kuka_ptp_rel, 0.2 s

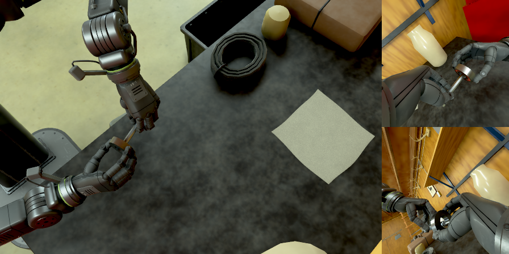R joints 46 4 -70 86 -146 -7 -99, 453 253 207, -27 96 2, 88 23 42, 45, tips 12 8 105, 17 65 105, 3 66 106, -10 61 103, -23 61 91. L joints 101 90 -91 129 79 -64 41, 435 317 209, -1 -12 -99, -100 7 0, 7, tips 16 -31 104, 18 -53 107, 3 -49 105, -11 -44 103, -15 -31 83. Torso joints 737. Camera 748 170 919, -29 28 -91, 70 72 0

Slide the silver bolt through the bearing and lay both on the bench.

R: PTP_REL {A1 -0.23, A2 -0.83, A3 0.14, A4 -0.50, A5 -0.17, A6 0.21, A7 -0.35}
R: GRIP(29.6)
L: GRIP(0.0)
